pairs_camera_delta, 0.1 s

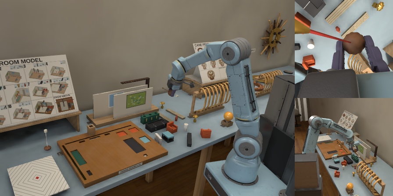R 141 -23 1408, -17 72 67, -20 -69 70, 34. Base. Camera 702, 7 -91 -40

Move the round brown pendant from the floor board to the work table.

position x=+19 y=-25 z=+60 rotation rx=+5.0 ry=-9.5 rz=-13.7 grip=-34 | base forward=+0 left=+0 turn_left=+0.0
